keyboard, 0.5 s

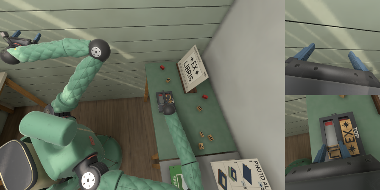R 217 1028 452, 0 80 60, 99 -9 11, 41. L -703 602 740, 3 7 100, 99 10 -4, 110. Base. Camera 1947, 3 89 46, 100 -4 0

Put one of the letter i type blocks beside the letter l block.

R> a2 f9 s1 j1 x10
